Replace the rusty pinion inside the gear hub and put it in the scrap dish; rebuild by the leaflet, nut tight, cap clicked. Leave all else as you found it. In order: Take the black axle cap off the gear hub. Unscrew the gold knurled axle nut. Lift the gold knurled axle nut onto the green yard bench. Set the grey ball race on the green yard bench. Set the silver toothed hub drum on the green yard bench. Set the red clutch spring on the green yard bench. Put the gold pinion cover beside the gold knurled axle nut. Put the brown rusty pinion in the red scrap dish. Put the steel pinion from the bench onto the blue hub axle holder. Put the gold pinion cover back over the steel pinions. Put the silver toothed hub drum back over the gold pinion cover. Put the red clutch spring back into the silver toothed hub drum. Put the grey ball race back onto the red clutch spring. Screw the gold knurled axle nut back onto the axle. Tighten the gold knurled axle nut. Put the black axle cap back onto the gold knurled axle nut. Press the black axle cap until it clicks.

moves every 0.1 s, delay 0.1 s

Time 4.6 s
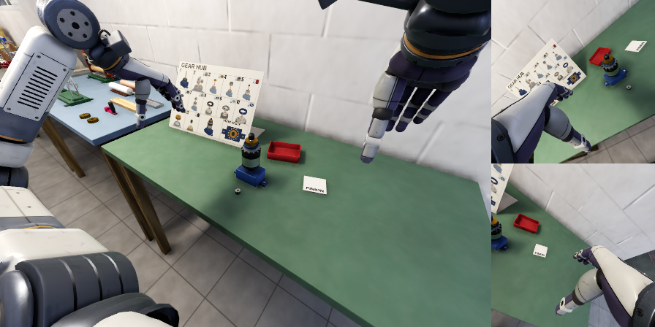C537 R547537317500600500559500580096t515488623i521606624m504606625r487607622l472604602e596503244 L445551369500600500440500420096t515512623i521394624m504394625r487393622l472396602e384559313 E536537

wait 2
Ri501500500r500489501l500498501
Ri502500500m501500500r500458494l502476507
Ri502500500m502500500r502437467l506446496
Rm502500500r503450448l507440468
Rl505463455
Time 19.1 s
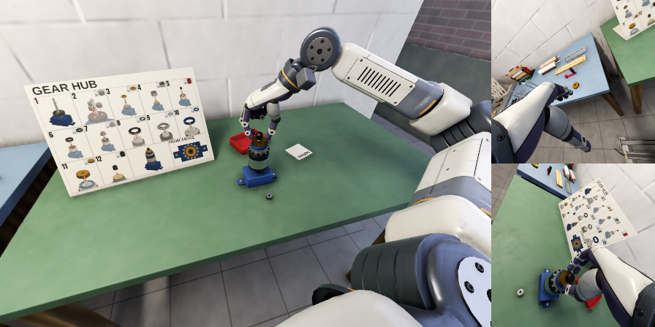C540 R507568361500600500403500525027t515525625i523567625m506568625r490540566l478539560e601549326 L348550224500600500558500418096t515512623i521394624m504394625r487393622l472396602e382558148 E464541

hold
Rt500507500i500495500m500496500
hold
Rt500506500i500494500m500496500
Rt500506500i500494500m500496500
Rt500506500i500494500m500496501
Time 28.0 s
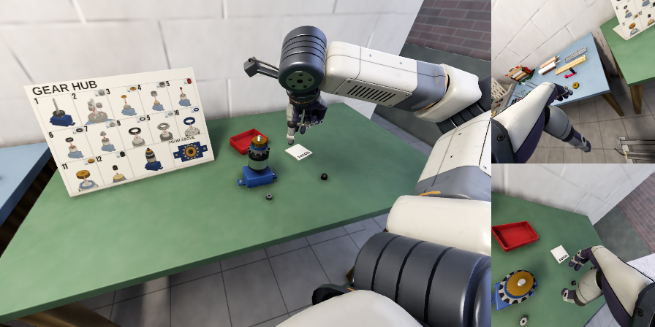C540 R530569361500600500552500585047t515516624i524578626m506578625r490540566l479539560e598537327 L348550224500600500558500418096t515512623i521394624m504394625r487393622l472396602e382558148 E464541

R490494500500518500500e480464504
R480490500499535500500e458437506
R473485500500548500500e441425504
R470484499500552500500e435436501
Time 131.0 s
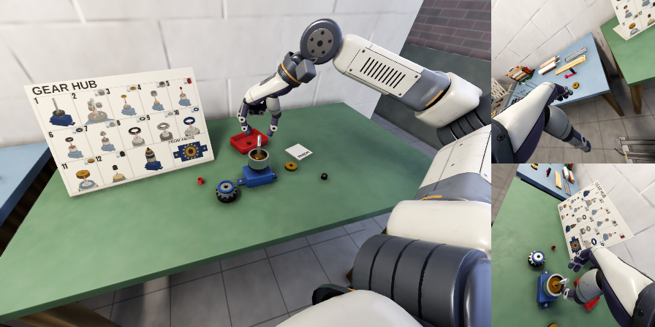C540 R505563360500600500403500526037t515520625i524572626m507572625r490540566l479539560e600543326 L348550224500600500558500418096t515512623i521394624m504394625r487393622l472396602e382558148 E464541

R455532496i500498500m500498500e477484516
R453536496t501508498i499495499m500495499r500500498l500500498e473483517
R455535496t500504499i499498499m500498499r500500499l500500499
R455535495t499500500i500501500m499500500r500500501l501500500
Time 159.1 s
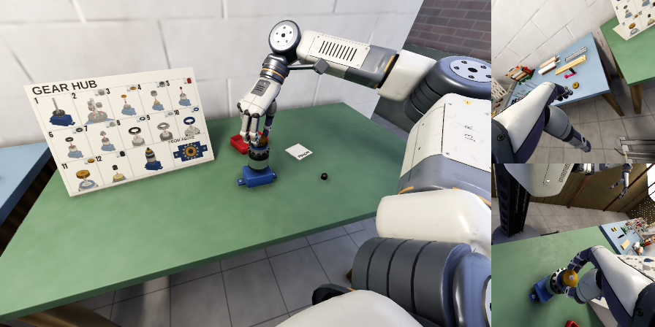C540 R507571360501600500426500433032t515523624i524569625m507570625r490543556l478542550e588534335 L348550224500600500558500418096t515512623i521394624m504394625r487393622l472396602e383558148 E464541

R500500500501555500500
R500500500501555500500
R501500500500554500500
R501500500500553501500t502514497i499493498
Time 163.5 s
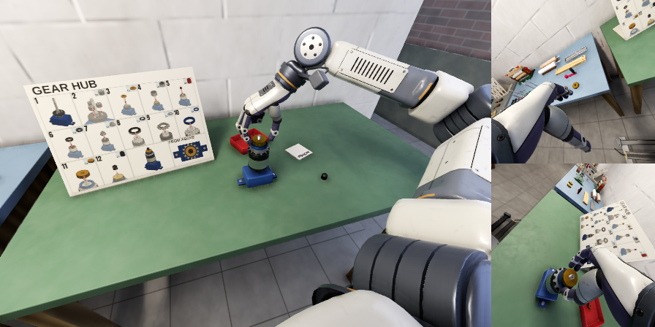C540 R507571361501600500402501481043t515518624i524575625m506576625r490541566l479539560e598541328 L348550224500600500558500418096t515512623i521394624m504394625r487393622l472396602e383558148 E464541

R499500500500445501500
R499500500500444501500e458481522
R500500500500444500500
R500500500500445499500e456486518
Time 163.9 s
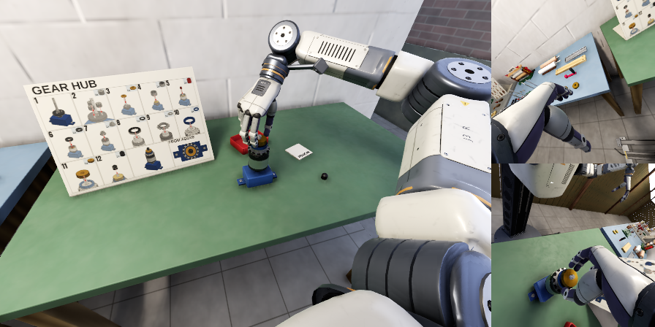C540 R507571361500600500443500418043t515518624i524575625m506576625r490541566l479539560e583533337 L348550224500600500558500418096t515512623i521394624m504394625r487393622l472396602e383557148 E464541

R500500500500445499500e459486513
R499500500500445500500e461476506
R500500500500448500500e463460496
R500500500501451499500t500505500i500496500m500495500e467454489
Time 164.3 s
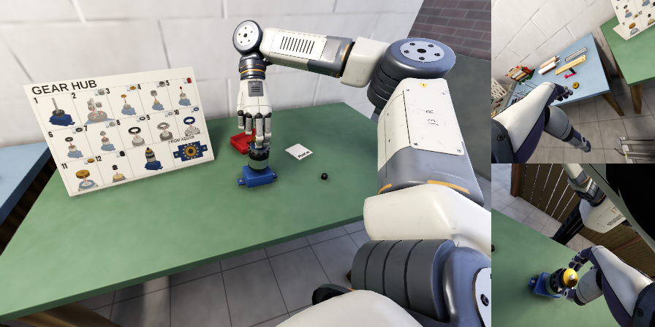C540 R507571360499600500517500401043t515518624i524575625m506576625r490541566l479539560e566526343 L348550224500600500558500418096t515512623i521394624m504394625r487393622l472396602e383557148 E464541

R501499500501456499500e474463488
R500500500500462500500t500505500i500496500m500495500e482475490
R500500500500476500500t499504500i500496500m500495500
R501500500500490500500t499499500i500496500m500499500
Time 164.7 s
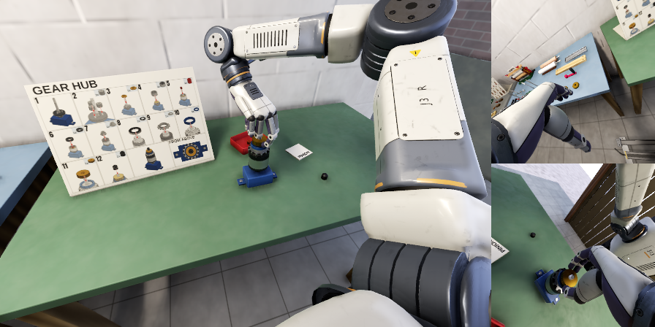C540 R507571361500600500572500430035t516521624i524572625m506571626r490541566l479539560e555512339 L349550224500600500558500418096t515512623i521394624m504394625r487393622l472396602e383558148 E464541

Rt499502499i500501500m500499499
Rt500508498i500499499m500497498r500500499l500500499
Rt501514497i499496499m500494498r500500497l500500497
R499500500500507500500t501516497i499494499m500493498
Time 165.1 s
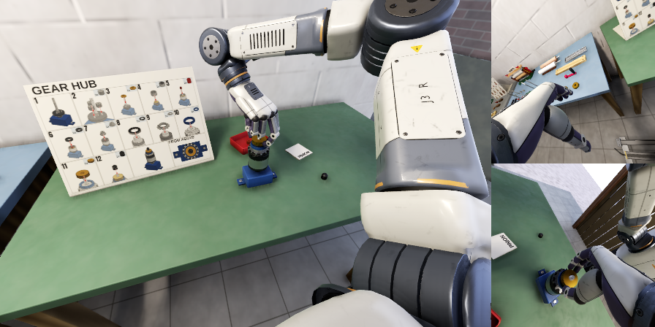C540 R507571361500600500577500437034t515521624i524570625m506570625r490541566l479539560e555511338 L348550224500600500558500418096t515512623i521394624m504394625r487393622l472396602e383557148 E464541

R500500500500520500500r500500497l501500497e506508504
R500500500500534500500t501514497r500500497l501501498e515520508
R500500499500545500500m499492498l501501498e523525508
R500500499500552500500r500500497l500500498e531527504
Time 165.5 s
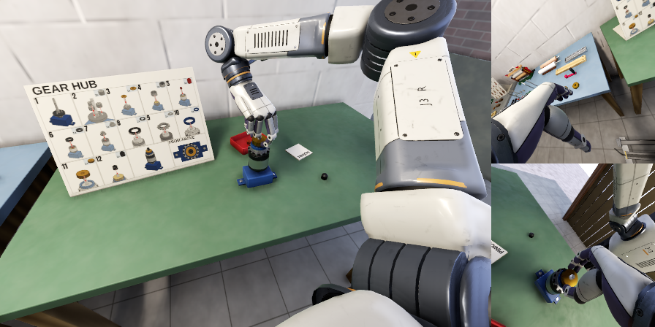C540 R507571361500600500559500419032t516523624i523570625m507570625r490540562l479540556e557514340 L348550224500600500558500418096t515512623i521394624m504394625r487393622l472396602e383558148 E464541

R500500500500555500500e536528501
R500500500500555500500r499500497l500500498e541530497
R500500500500555500500
R500500500500555500500e546525486
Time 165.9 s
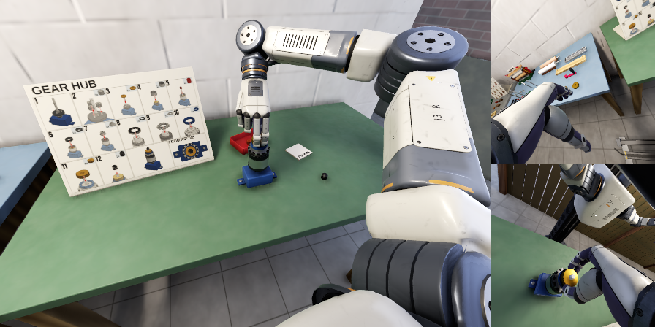C540 R507571361501600500489500401032t516523624i523570625m506570625r490540559l479540554e571526341 L348550224500600500558500418096t515512623i521394624m504394625r487393622l472396602e383557148 E464541

R500500500501555500500t500513497r500501499l500501498
R500500500501556500500
R500500500500556501500
R500500500500555501500m500493498r500501499l500501499
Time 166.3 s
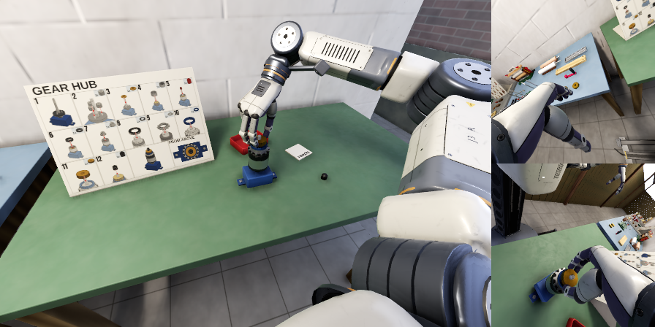C540 R507571361501600500422501437032t516523624i523570625m506570625r490541557l478541551e589535334 L348550224500600500558500418096t515512623i521394624m504394625r487393622l472396602e383558148 E464541

R500500500500555500500
R500501500500555500500
R500501500500554500500r500502499
R500500501500553500500e508504492
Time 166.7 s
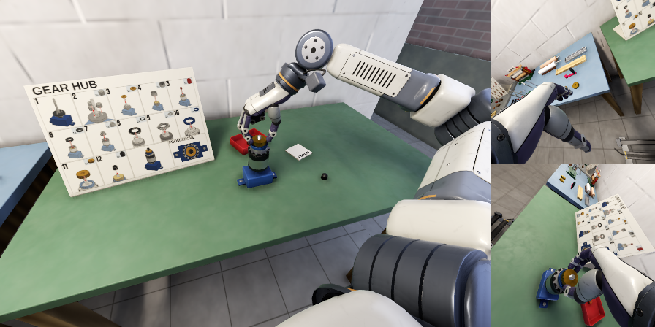C540 R507571360501600500400501509032t515523624i523570625m506570625r490542556l478542551e601544326 L348550224500600500558500418096t515512623i521394624m504394625r487393622l472396602e383558148 E464541

R500500501500553500500
R500500501500553500500
R500501501500554500500
R500500501500555500500
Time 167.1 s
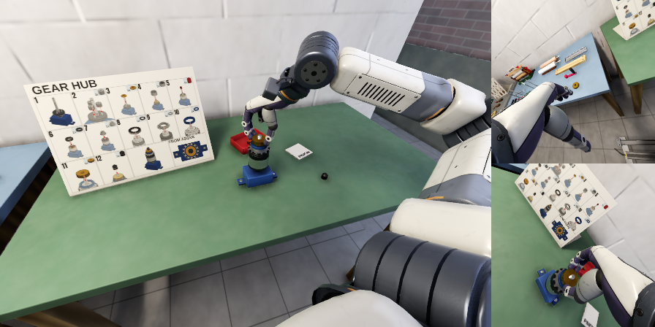C540 R507571360500600500433500574032t515523624i523570625m506571625r490543555l478542550e602543324 L349550224500600500558500418096t515512623i521394624m504394625r487393622l472396602e383557148 E464541

R500500500500556500500
R500500500500556500500
R500500500500556500500e453455516
R501500500500555500500
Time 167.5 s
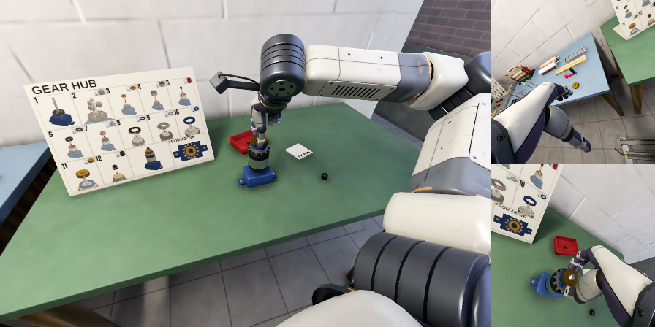C540 R507571360500600500504500600032t515523624i523570625m506570625r490544555l478542550e589529331 L349550224500600500558500418096t515512623i521394624m504394625r487393622l472396602e383557148 E464541

R501500500500556499500e451466511
R501501500499555499500
R501500500500555500500e457476504
R501500500500553500500t500509498i500496499m500495498e464479501
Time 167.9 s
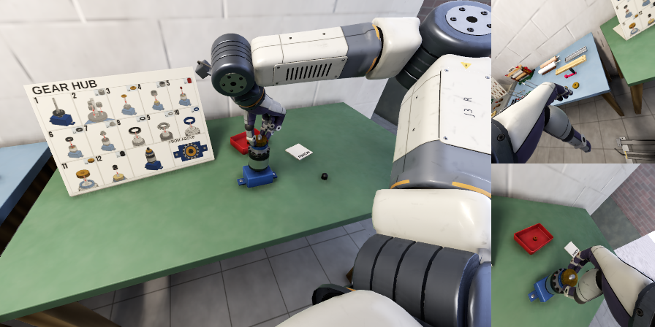C540 R507571361500600500573500568032t516523624i523570625m506570625r490544555l478542550e570516336 L349550224500600500558500418096t515512623i521394624m504394625r487393622l472396602e383557148 E464541

R501500500500546500500t500502500i500499500m500499500e471484499
R500500500500535500500t500499500i500502500m500502500e480487497
R500500499500520500500t500497500i500504500m500504500
Rt500497500i500505500m500504500
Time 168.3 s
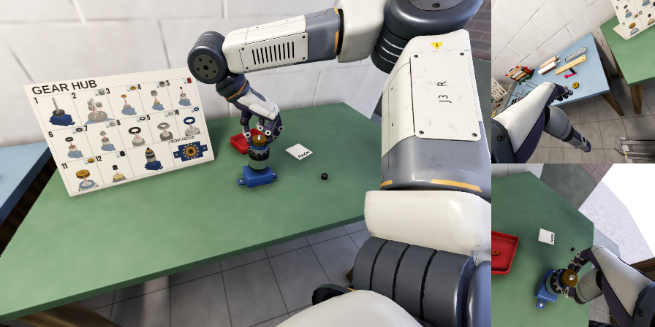C540 R507571361500600500599500511034t515522624i524570625m506571625r490544555l478542550e558508336 L348550224500600500558500418096t515512623i521394624m504394625r487393622l472396602e383558148 E464541

hold
Rt500498500m500502500r500498504l500499503
hold
R500500500500490500500r500498507l501498506
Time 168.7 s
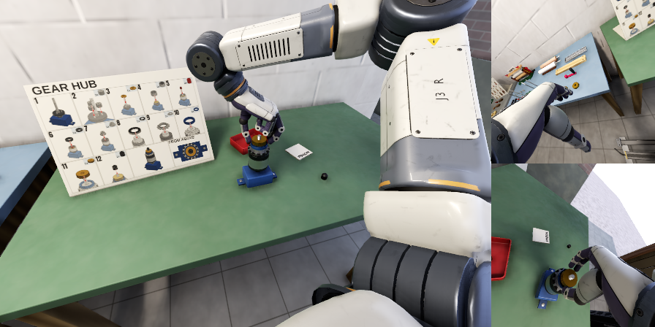C540 R507571360500600500600500504041t515519624i524575625m506575625r490543556l478542551e557508336 L348550224500600500558500418096t515512623i521394624m504394625r487393622l472396602e383558148 E464541

R500500500500476500500r500500504l501499503
R501500500500461501500r500500504e520500494
R501500500500452501500l500500502
R501500500500446500500r500500502
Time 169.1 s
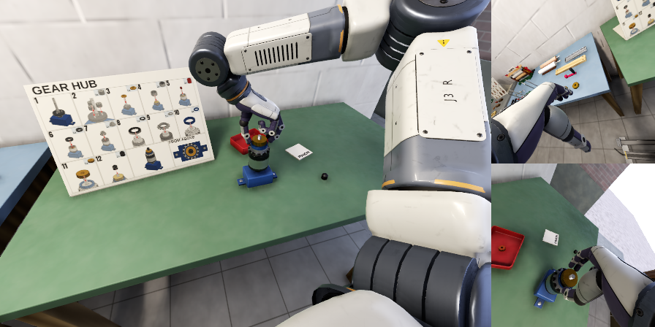C540 R507571360500600500594500533042t515518624i524575625m506576625r490541563l479540556e561508335 L349550224500600500558500418096t515512623i521394624m504394625r487393622l472396602e383557148 E464541

R500500500500445500500r500500502e544517492
R499500500500445500500r500499501l500500502e549530494
R499500500500445500500r500499501e552544495
R501500500500445500500e550556494
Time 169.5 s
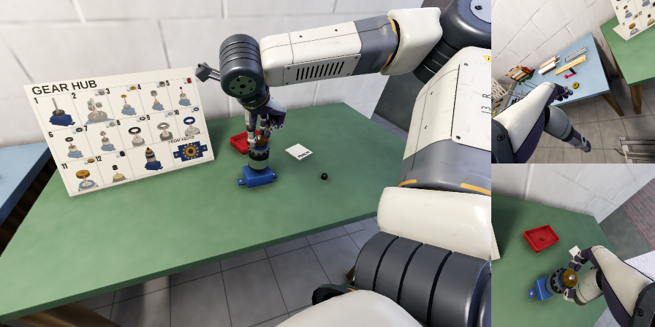C540 R506571361500600499545500589042t515518624i524575625m506576625r490541565l478540558e578515332 L348550224500600500558500418096t515512623i521394624m504394625r487393622l472396602e383558148 E464541

R502500500500445500500l501499501
R501500500500445500500
R500500500500445500500
R500501500500446501500
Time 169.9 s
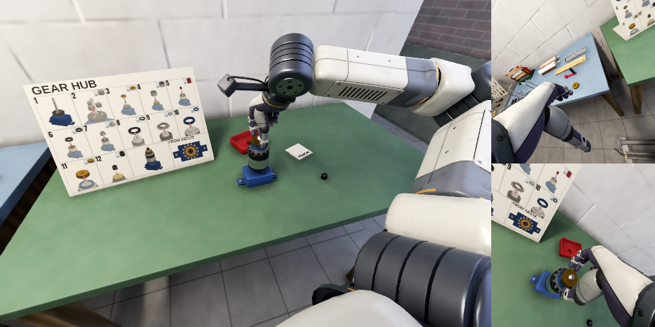C540 R507571360501600500469501595042t515518624i524575625m506576625r490540566l479539560e596536328 L348550224500600500558500418096t515512623i521394624m504394625r487393622l472396602e382557148 E464541

R500501500500447501500
R500500500499447501500
R500500501499447500500e499498501
R500500501500447500500
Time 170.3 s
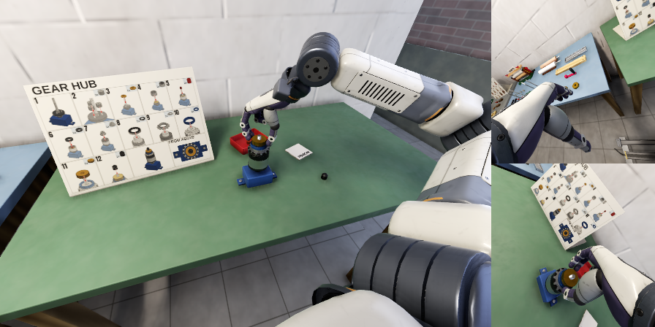C540 R507571360501600500413501549042t515518624i524575625m506576625r490540566l479539560e603546324 L348550224500600500558500418096t515512623i521394624m504394625r487393622l472396602e382558148 E464541

R500500501500446500500
R500500500500445500500
R499500500500444501500e470477521
R499500500500444501500
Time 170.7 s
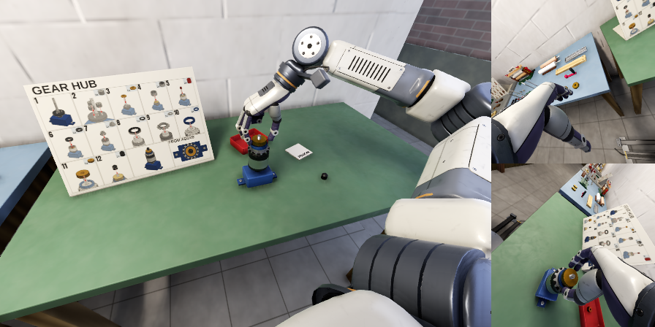C540 R507571361501600500403501476042t515518624i524575625m506576625r490540566l479539560e597541329 L348550224500600500558500418096t515512623i521394624m504394625r487393622l472396602e382557148 E464541

R500500500500445500500
R500500500500444500500e456483523
R499500500500445500500
R499500500500445499500e456485516
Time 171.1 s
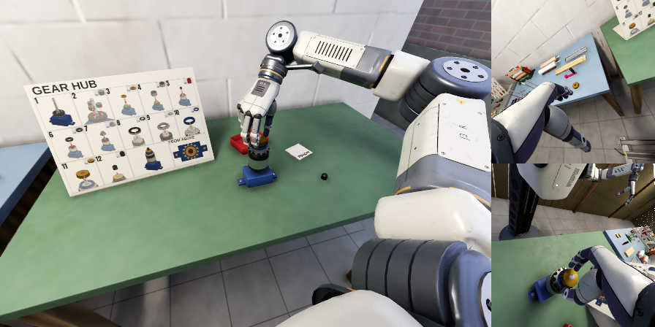C540 R507571361500600500448500414042t515518624i524575625m506576625r490540566l479539560e582533338 L348550224500600500558500418096t515512623i521394624m504394625r487393622l472396602e383558148 E464541

R500501500500445499500e459485512
R500501500500446499500e461472504
R500500500500449500500e465459494
R500499499501452500500t500505500i500496500m500495500e469455488
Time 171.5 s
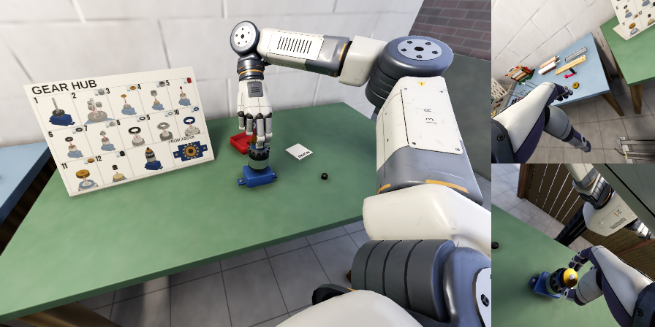C540 R507571360500600499522500403042t515518624i524575625m506576625r490540566l479539560e565525343 L348550224500600500558500418096t515512623i521394624m504394625r487393622l472396602e383557148 E464541

R501499499501457500500e476465488
R501500500500466499500i500496500m500495500e484478492
R501500501500481499500t499499500i500496500m500495500
R500500500500493500500i500496500m500495500
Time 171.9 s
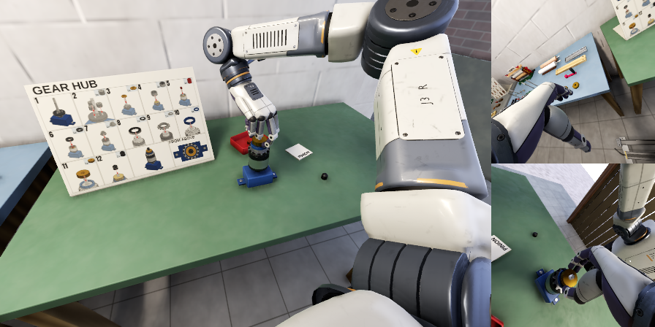C540 R507571361500600500573500432035t516521624i524571625m506571625r490540566l479539560e555511339 L348550224500600500558500418096t515512623i521394624m504394625r487393622l472396602e383558148 E464541

Rt500502500i500501500m500499500
Rt500508499i499498500m500497499r500500499l500501499
Rt501514498i499496499m500495498r500500497l500500497
Rt501515497i499493499m500493497
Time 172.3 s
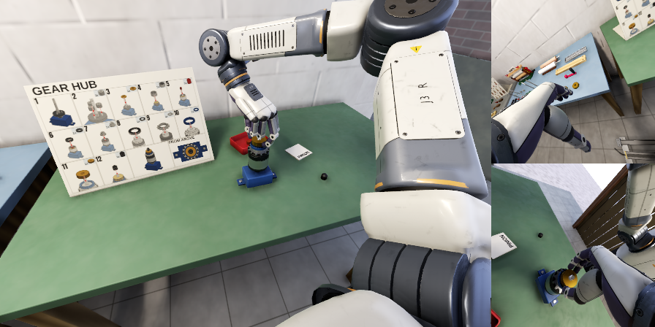C540 R507571360500600500577500437034t515521625i524570625m506569626r490540566l479539560e555511338 L348550224500600500558500418096t515512623i521394624m504394625r487393622l472396602e383558148 E464541

R500500500500504500500r500500497l501500497
R500500500500517500500t501515497i499492498m499491497r500500497l501501497
R500500500500531500500e512516506
R500500500500544500500r500500497l500500498e522527509
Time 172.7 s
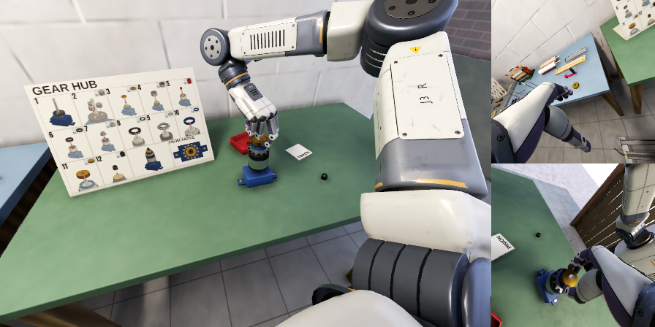C540 R507571360500600500571500430032t515522624i524570625m506569625r491540562l479539556e555511339 L348550224500600500558500418096t515512623i521394624m504394625r487393622l472396602e383558148 E464541

R500501501500551500500l500500498e530528506
R500501500500554500500r499501497l500500498e535527502
R500500500500556500500e540527497
R501500500500556501500l500501498e544527492
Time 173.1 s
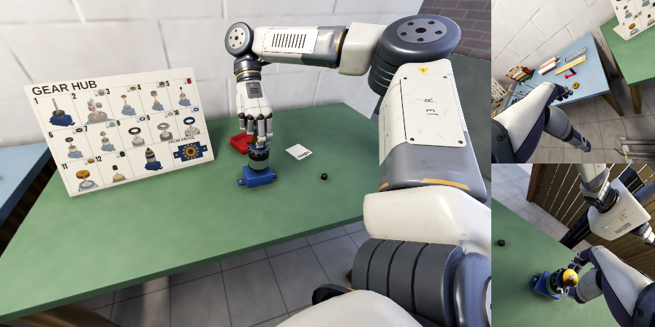C540 R507572360501600500512500401032t515522624i523570625m506569625r490540559l479540553e566522341 L348550224500600500558500418096t515512623i521394624m504394625r487393622l472396602e383558148 E464541

R501500500500555501500e546529488
R501500500500555500500r500501499l500501499
R500500500500555500500
R500500500500555500500
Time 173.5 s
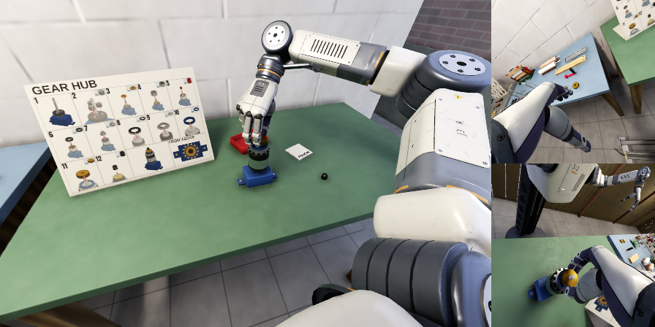C540 R507571360500600500439500421032t514523624i523569625m506569625r490541557l478541551e584533336 L348550224500600500558500418096t515512623i521394624m504394625r487393622l472396602e383557148 E464541

R501500500501555500500r500501499l500501500
R501501500501555500500
R501501500501555500500
R501500500500554500500
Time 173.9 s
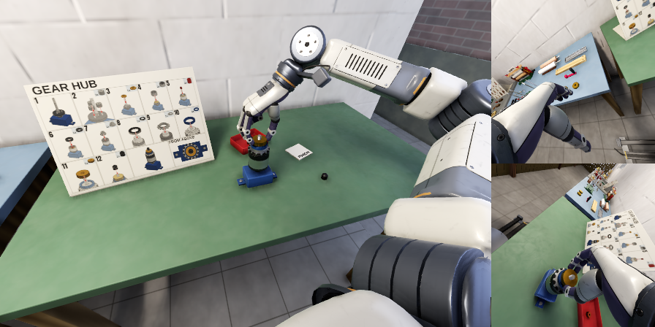C540 R507571360501600500401501487032t514523624i523570625m506569625r490542556l478542551e598542328 L348550224500600500558500418096t515512623i521394624m504394625r487393622l472396602e383558148 E464541

R500500500501553500500
R500501500501553500500e502498497
R501500500501553500500
R500500500500553499500e487475509
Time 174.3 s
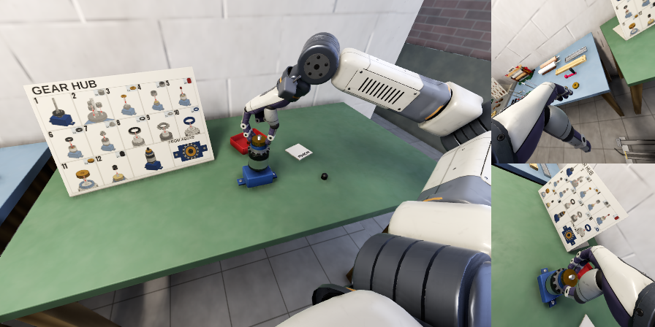C540 R507571360500600500418500558031t514523624i523570625m506569625r490542556l478542551e603545324 L348550224500600500558500418096t515512623i521394624m504394625r487393622l472396602e383557148 E464541

R500501500500555499500
R500500499501556499500e467456517
R500500499501556499500
R500500500500556499500e453453516
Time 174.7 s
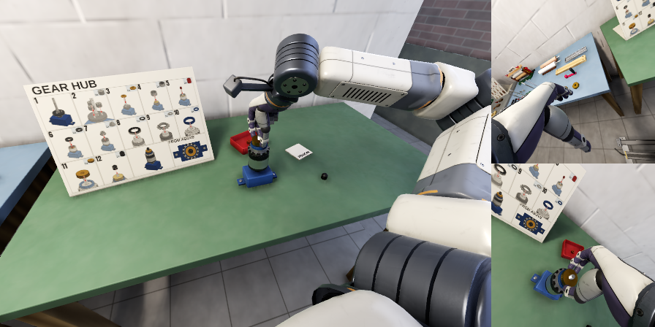C540 R507571361500600500481500598031t514523624i523570625m506569625r490542556l478542551e595533329 L348550224500600500558500418096t515512623i521394624m504394625r487393622l472396602e383557148 E464541

R500500500500556500500e450457513
R500500500500556500500e449462510
R500500500500555499500
R500500500500555499500e456481508
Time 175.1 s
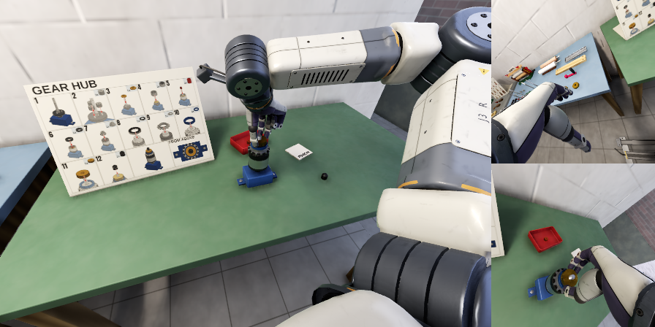C540 R507571361499600500555500583031t515523625i523570625m506569625r490542556l478542551e576516334 L348550224500600500558500418096t515512623i521394624m504394625r487393622l472396602e383558148 E464541

R500500500500554500500t501511498i500494499m500494498
R500500500500548500500t500504500i500498500m500498500e470488502
R500500500500539500500t500499500i500501500m500501500e477487498
R500500500500523500500t500497500i499503500m500503500
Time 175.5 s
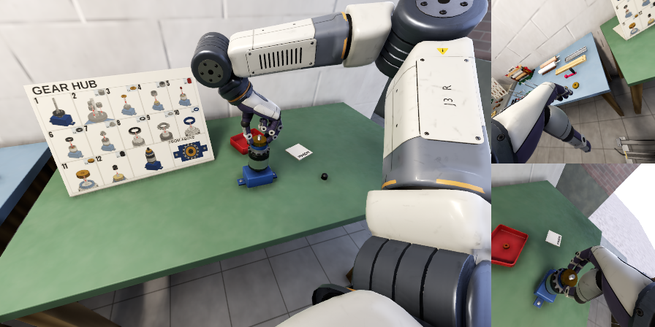C540 R507572360500600500597500524032t514522625i524570625m506569626r490542556l478542551e560510337 L348550224500600500558500418096t515512623i521394624m504394625r487393622l472396602e383558148 E464541

Rt501495500i500505500m500505500
R500500500500501500500i500506500m500506500r500500503l501498502
Rt501498500i500503500m500504500r500499504l500499503
R500500500r500500505l501498505
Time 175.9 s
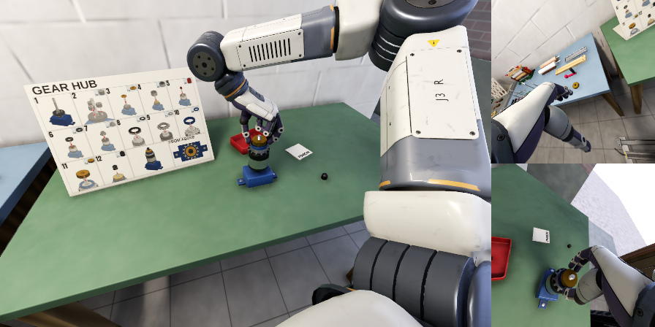C540 R507571360500600500600500504042t515517625i524575625m506575626r490542557l478541552e557508336 L348550224500600500558500418096t515512623i521394624m504394625r487393622l472396602e383557148 E464541

R500500500500492500500r500500504l500499503
R500500500500479500500r500500504
R500500500500465500500r500500502l500500502e517500495
R501500500500453500500t500501500r500500502
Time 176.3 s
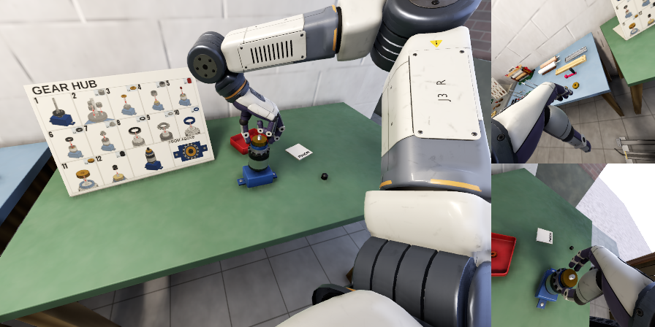C540 R507571360500600500599500517044t515517625i523576625m506576626r490542562l478540556e559508336 L349550224500600500558500418096t515512623i521394624m504394625r487393622l472396602e383557148 E464541

R501500500500447500500
R500500500500446501500r500499501l500500502e543515492
R500500500500445500500r500499501
R500500499500445500500l501500501e550539493
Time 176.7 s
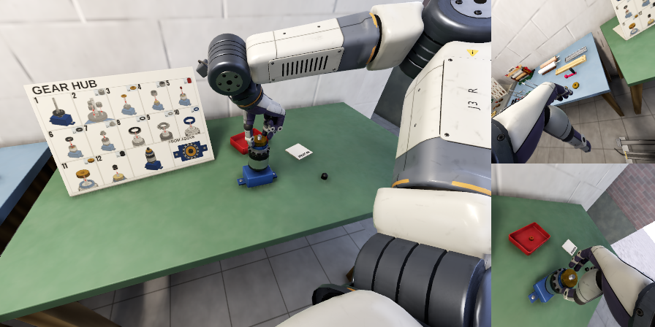C540 R507571361500600500564500577043t515518625i523576625m506576626r490542564l478540558e572512333 L348550224500600500558500418096t515512623i521394624m504394625r487393622l472396602e383557148 E464541

R500500499500445500500r500499501l501500501e551554494
R501501500500445500500
R501501501500445500500
R501500500500445500500
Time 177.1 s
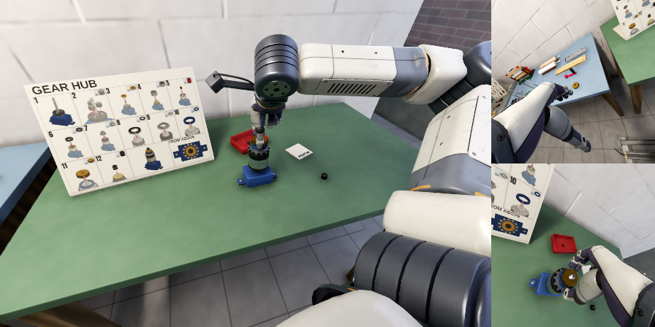C540 R507571360500600500492500600043t515518625i523576625m506576626r490540566l479539560e592530330 L348550224500600500558500418096t515512623i521394624m504394625r487393622l472396602e383557148 E464541

R500500500500446501500
R500500500500446501500
R500501501499447500500
R500500501499448500500
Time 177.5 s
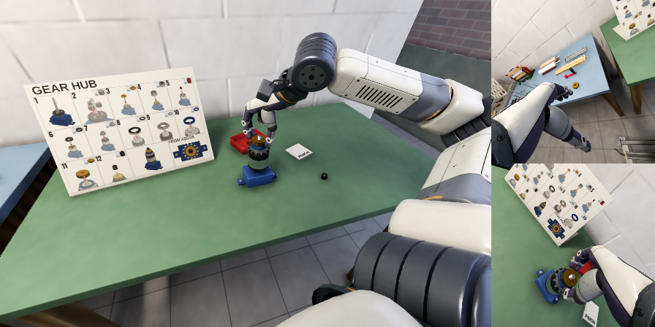C540 R507571360500600500425500566043t515518625i523576625m506576626r490540566l479539560e602545324 L348550224500600500558500418096t515512623i521394624m504394625r487393622l472396602e382557148 E464541

R500500500500447500500e493492506
R500500500500446501500
R500500500500445501500
R499500501500444500500e470478522
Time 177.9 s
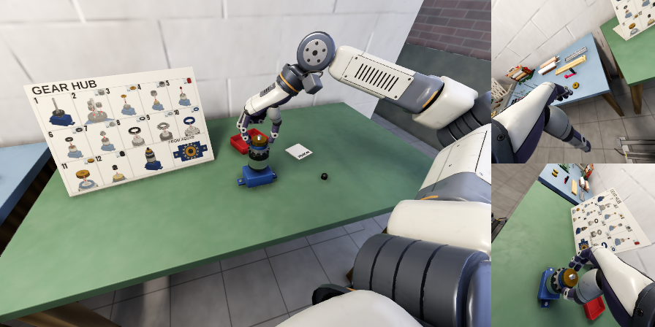C540 R507571360501600500400501499043t515518625i523576625m506576626r490540566l479539560e600543326 L348550224500600500558500418096t515512623i521394624m504394625r487393622l472396602e383557148 E464541

R499500500500444500500
R499500500500444500500e459478524
R500500500500444500500
R500500500500445500500
